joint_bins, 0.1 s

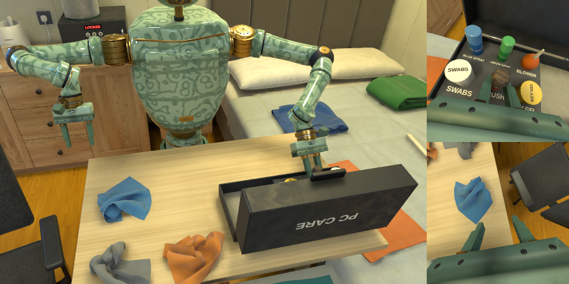R joints 109 88 -94 133 -128 100 -166, 402 -369 195, 27 0 -96, 1 -100 0, 60. L joints 86 68 -99 108 -161 54 -124, 588 369 82, 70 5 -71, 7 -100 0, 24. Torso joints 272. Base. Camera 1304 -125 811, -79 16 -59, 20 98 0

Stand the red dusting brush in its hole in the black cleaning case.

128 128 128 128 128 128 128 138 127 127 128 127 127 127 129 45 128 128 128 128
